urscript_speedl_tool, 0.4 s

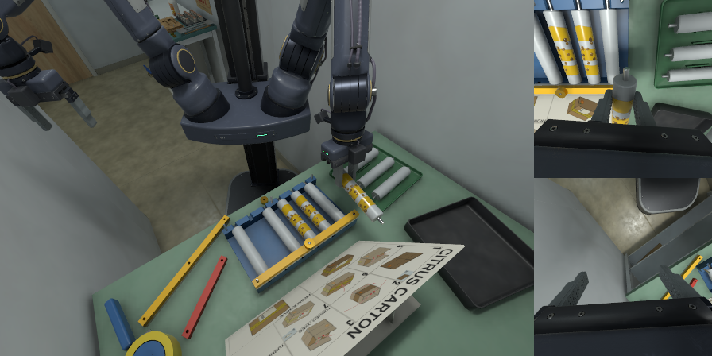R -522 325 473, 0 100 0, 100 0 -1, 110. L 154 494 383, 8 98 -17, 89 0 45, 31. Base. Camera 1454, -7 78 63, 100 9 0

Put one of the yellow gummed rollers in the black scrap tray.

speedl(in_tool([0.000, 0.001, 0.000, 0.00, 0.00, 0.00]), a=5) # right
rq_move(0) # right
speedl(in_tool([-0.113, 0.203, 0.024, 0.02, -0.04, 0.10]), a=5) # left
rq_move(255) # left
set_base([0.000, 0.000, 0.000])
